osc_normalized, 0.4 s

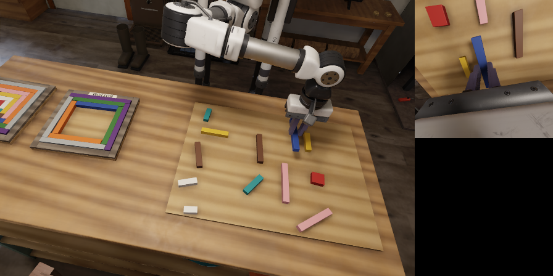R 609 229 83, 1 1 -100, 4 -100 -1, 16. Base. Camera 1125 13 641, -61 -6 -79, -17 98 6

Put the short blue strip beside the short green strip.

[0.056, -0.597, 0.005, 0.006, -0.023, 0.007, 0.85, 0.000, 0.000, 0.000]
